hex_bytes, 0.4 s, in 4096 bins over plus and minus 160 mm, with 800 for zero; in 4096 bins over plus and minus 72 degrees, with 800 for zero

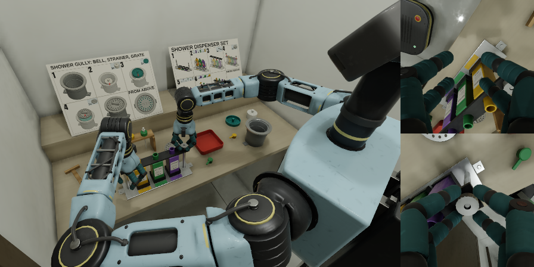R -28 632 636, 0 100 0, 100 0 -3, 13, tips 18 -14 131, 19 14 131, -19 15 131, -19 -15 131. L -199 609 438, 0 100 0, -90 0 44, 31, tips 18 23 131, 19 -24 131, -19 -25 131, -19 24 131. Base. Camera 778, 4 66 75, 100 -6 0

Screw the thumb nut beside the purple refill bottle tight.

7FF80580A800800800F197FF84A8038007AE8018007C17FF800843802800800800800800800B89800800800800800800800800800800800800800800800
